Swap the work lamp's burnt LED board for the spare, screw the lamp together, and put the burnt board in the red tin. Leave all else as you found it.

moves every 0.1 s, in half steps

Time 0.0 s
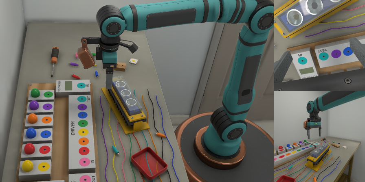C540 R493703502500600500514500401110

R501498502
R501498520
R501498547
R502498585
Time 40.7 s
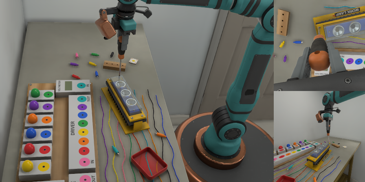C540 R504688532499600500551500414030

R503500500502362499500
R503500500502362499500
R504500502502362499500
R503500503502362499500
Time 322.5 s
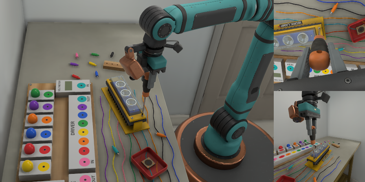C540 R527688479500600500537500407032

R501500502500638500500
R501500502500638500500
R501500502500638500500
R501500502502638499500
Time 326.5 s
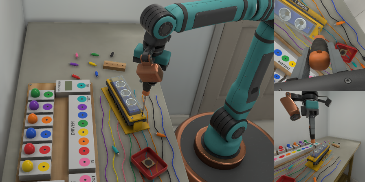C540 R528687480499600500598501478032

R501498502502358499500
R501498502502358499500
R501498502502364499500
R501504502500396500500
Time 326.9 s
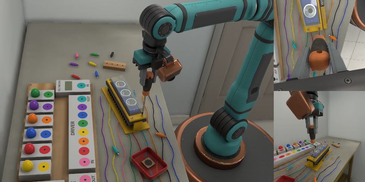C540 R528687480500600500583500556032

R503508503
R501508502500516500500
R501504502500576500500
R501500502500618500500
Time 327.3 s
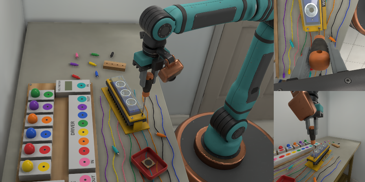C540 R528688480500600500588500548032

R503500500500632500500
R503500500500636500500
R503500500501638502500
R503500500500638500500
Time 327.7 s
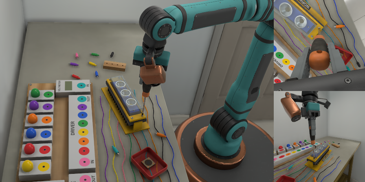C540 R528688479500600500596500472032

R501500502500638500500
R501500502500638500500
R501500502500638500500
R503500500501638502500
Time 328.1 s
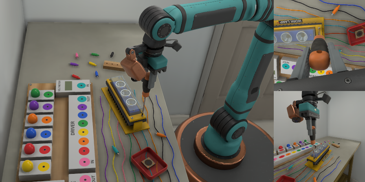C540 R527688479500600500547500412032

R503500500501638502500
R501500502501638502500
R501500502500638500500
R501500502500638500500
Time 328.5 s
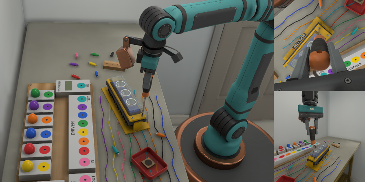C540 R527688479500600500469500405032

R501500502500638500500
R501500502500638500500
R501500502500638500500
R501500502502638499500
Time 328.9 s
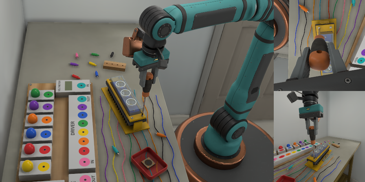C540 R527688480500600500411500455032

R501500502502638499500
R501500502502638499500
R501500502500638500500
R501500502501638502500
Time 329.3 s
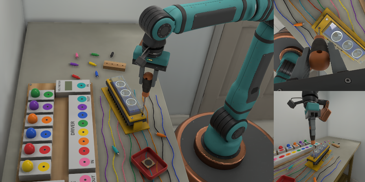C540 R527688480500600500406500533032

R501500502501632502500
R501500502500594500500
R501500502500552500500
hold
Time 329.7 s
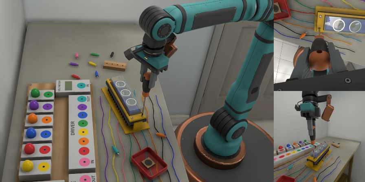C540 R527688480500600500433500575032

hold
hold
hold
R501492502500486500500
R503486500500464500500
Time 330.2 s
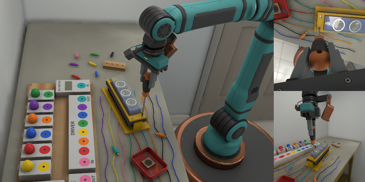C540 R527688480500600500431500573032

R503486500500426500500
R503490500500392500500
R501496502500370500500
R501496502501362502500
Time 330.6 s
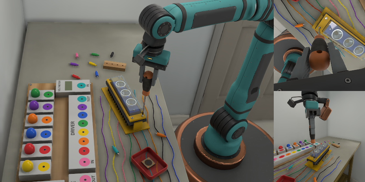C540 R527687479501600500402501520032

R503496500501358502500
R503496500498358501500
R504498502500358500500
R503498503500358500500
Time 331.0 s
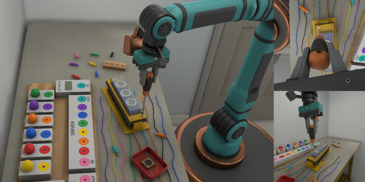C540 R527687479500600500419500441032

R504498502500358500500
R501498502500358500500
R501498502498358501500
R501498502498356501500
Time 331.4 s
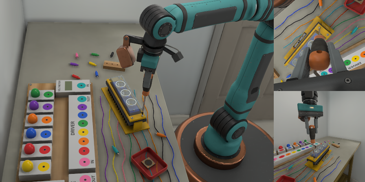C540 R527687479500600500489500401032

R504498502499356498500
R503498503500358500500
R501498502500358500500
R501498502500358500500
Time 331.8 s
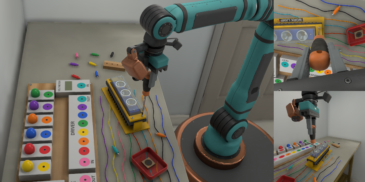C540 R528687479500600500566500425032

R503496503500358500500
R503498503500358500500
R503498503499358498500
R501498502502356499500
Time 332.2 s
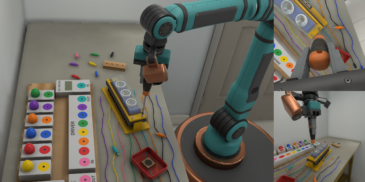C540 R528687480500600500600500498032

R500498500502356499500
R501498502500364500500
R501504502500398500500
R503508503
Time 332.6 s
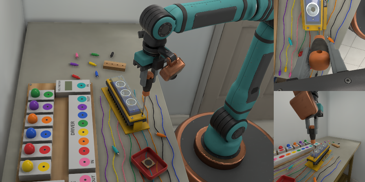C540 R528687480500600500576500565032

R501508502500514500500
R501504502500574500500
R501500502500616500500
R503500500500632500500
